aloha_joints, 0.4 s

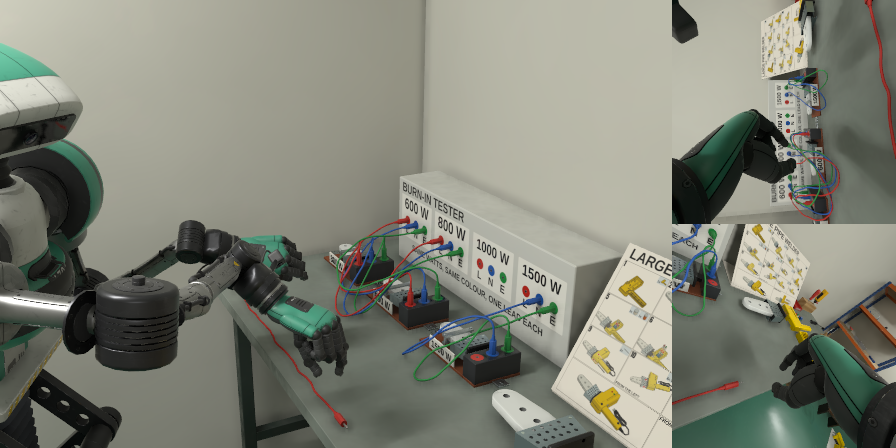R joints 95 19 -100 101 38 -94 103, 542 -16 930, 20 -12 -97, 92 -31 23, 11, tips 15 29 124, 15 65 126, 6 43 74, -10 40 66, -21 39 60. L joints -2 23 -8 140 -17 -67 -18, 476 278 963, 50 64 -59, -86 46 -23, 10, tips 15 -29 125, 15 -65 126, 6 -43 74, -10 -40 66, -22 -39 59. Torso joints 253. Base. Camera 568 -1074 1559, -1 94 -34, 100 0 -2
[-0.030, 0.406, -0.140, 2.442, -0.294, -1.174, -0.319, 0.11, 0.015, -0.029, 0.125, 0.015, -0.065, 0.126, 0.006, -0.043, 0.074, -0.010, -0.040, 0.066, -0.022, -0.039, 0.059, 1.655, 0.334, -1.753, 1.758, 0.657, -1.633, 1.802, 0.11, 0.015, 0.029, 0.124, 0.015, 0.065, 0.126, 0.006, 0.043, 0.074, -0.010, 0.040, 0.066, -0.021, 0.039, 0.060, 0.253, 0.000, 0.000, 0.000]

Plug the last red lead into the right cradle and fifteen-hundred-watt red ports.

[-0.147, 0.341, 0.057, 2.466, -0.440, -1.358, -0.223, 0.11, 0.015, -0.029, 0.125, 0.015, -0.064, 0.125, 0.006, -0.043, 0.074, -0.010, -0.040, 0.066, -0.021, -0.039, 0.060, 1.706, 0.130, -1.917, 1.587, 0.662, -1.590, 1.400, 0.11, 0.016, 0.029, 0.124, 0.015, 0.066, 0.126, 0.006, 0.043, 0.074, -0.010, 0.040, 0.066, -0.021, 0.039, 0.059, 0.253, 0.000, 0.000, 0.000]
